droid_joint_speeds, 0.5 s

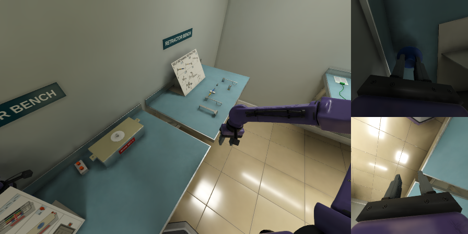R joints 131 45 24 105 -50 -62 59, 488 -305 953, 0 0 -100, 13 99 0, 44. L joints 124 36 -41 89 32 -35 66, 315 647 870, -6 8 -100, -79 -61 0, 27. Torso joints 820. Base. Camera 130 -6 1538, 69 -6 -72, -9 -100 0

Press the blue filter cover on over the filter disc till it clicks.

[0.00, 0.00, 0.00, 0.00, 0.00, 0.00, 0.01, 0.53, 0.10, -0.57, 0.13, 0.22, 0.10, -0.16, 0.43, 1.00, 0.000, 0.000, 0.000, 0.000]
